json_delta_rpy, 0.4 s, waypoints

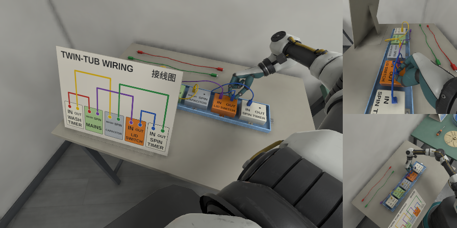R 315 -544 69, -27 54 -79, 91 42 -2, 0, tips 16 38 124, 17 60 125, 7 45 63, -10 43 56, -22 42 51. Base. Camera 81 -50 557, 49 -36 -80, -56 -83 3

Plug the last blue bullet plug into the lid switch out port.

{"arm": {"position": {"x": -2.1, "y": -0.5, "z": -5.5}, "rotation": {"roll": 0.4, "pitch": 0.4, "yaw": 0.0}, "thumb": {"thumb_x": 4.0, "thumb_y": 34.0, "thumb_z": -18.0}, "index": {"index_x": 5.0, "index_y": -34.0, "index_z": -19.0}, "middle": {"middle_x": 0.0, "middle_y": 0.0, "middle_z": -0.4}, "ring": {"ring_x": 0.1, "ring_y": -0.1, "ring_z": -0.3}, "little": {"little_x": 0.6, "little_y": -0.8, "little_z": 0.2}}}
